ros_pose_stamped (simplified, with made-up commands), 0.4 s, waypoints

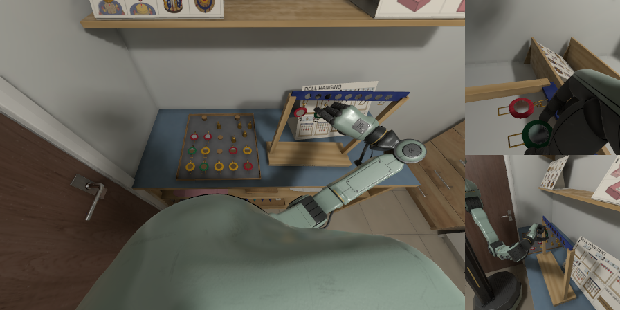R 414 -499 1132, 92 -5 -38, 28 77 58, 28, tips 20 23 149, 20 86 150, 8 54 76, -14 52 67. Base. Camera 96 -23 1549, 51 -18 -84, -33 -94 0
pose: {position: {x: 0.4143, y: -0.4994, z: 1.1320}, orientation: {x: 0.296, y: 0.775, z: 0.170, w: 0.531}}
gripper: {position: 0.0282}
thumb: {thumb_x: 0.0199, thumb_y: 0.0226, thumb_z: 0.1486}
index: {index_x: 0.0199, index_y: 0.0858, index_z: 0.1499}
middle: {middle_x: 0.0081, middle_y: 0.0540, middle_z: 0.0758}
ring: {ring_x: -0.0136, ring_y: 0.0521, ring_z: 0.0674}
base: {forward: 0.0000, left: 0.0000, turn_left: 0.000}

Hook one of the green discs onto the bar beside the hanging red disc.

pose: {position: {x: 0.4232, y: -0.5030, z: 1.1317}, orientation: {x: 0.297, y: 0.775, z: 0.169, w: 0.531}}
gripper: {position: 0.0130}
thumb: {thumb_x: 0.0207, thumb_y: 0.0348, thumb_z: 0.1467}
index: {index_x: 0.0212, index_y: 0.0743, index_z: 0.1479}
middle: {middle_x: 0.0081, middle_y: 0.0532, middle_z: 0.0764}
ring: {ring_x: -0.0136, ring_y: 0.0514, ring_z: 0.0677}
base: {forward: 0.0000, left: 0.0000, turn_left: -0.001}
